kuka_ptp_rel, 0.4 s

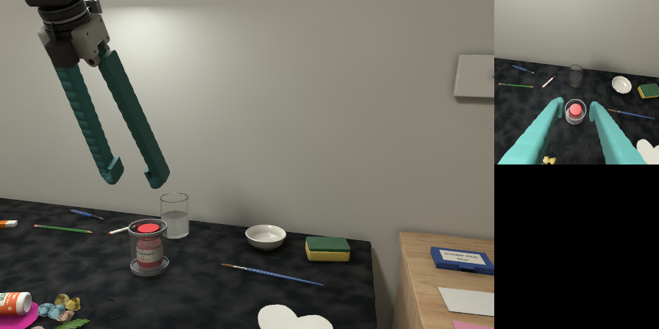R joints -1 9 97 -1 44 1, 924 11 230, 50 0 -86, 0 -100 0, 70. Torso joints 112. Camera 241 -391 452, 94 24 -26, 25 -97 1

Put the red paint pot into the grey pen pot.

PTP_REL {A1 -0.01, A2 -0.10, A3 -0.02, A4 0.00, A5 0.11, A6 0.01}
